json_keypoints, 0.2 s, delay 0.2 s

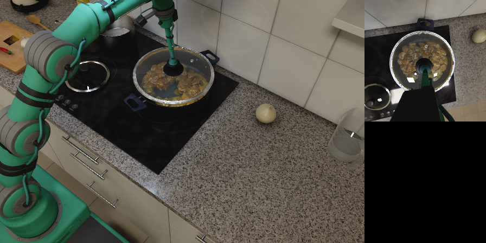R 720 -54 148, 7 -10 -99, -1 -99 10, 0. Camera 20 -612 974, 48 36 -80, 60 -80 0
{"arm": {"points": [711.9, -41.7, 266.6, 719.8, -44.2, 146.5, 719.7, -64.1, 148.6]}}

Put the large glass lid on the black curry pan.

{"arm": {"points": [711.8, -41.4, 252.1, 720.1, -44.2, 132.0, 720.0, -64.1, 134.1]}}
